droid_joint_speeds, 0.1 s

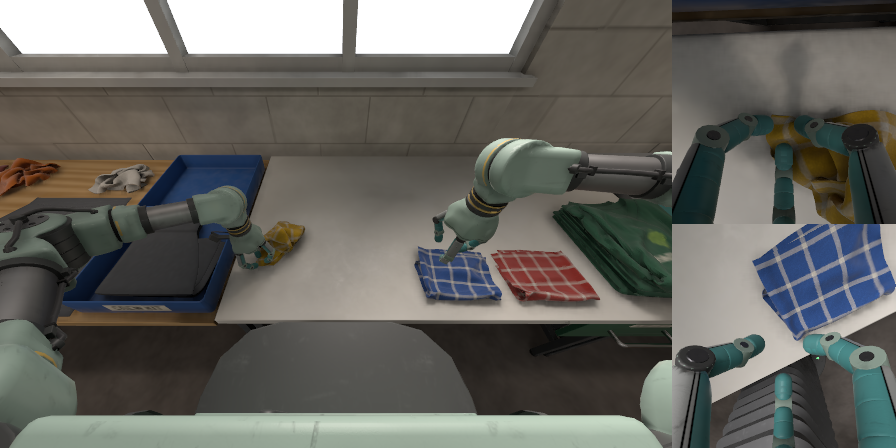R joints 106 57 -108 127 118 -95 -110, 409 -265 998, 8 0 -100, -88 -46 -7, 42, tips 0 -29 147, 25 14 146, -25 14 147. L joints 74 47 -94 101 103 -87 -71, 478 236 836, 0 -7 -100, 88 47 -3, 24, tips 0 20 146, 17 -10 146, -17 -10 146. Torso joints 399. Base. Head 0 49. Camera 104 0 1431, 66 0 -75, 0 -100 0

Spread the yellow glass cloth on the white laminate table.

[0.00, 0.00, 0.00, 0.00, 0.00, 0.00, 0.00, 0.71, 0.000, 0.000, 0.000, 0.000, 0.000, 0.000, 0.000, 0.000, 0.000, 0.00, 0.00, 0.00, 0.00, 0.00, 0.00, 0.00, 0.88, 0.000, -0.024, -0.001, -0.015, 0.008, 0.001, 0.016, 0.007, 0.001, 0.000, 0.000, 0.000, 0.00, 0.00, 0.00]
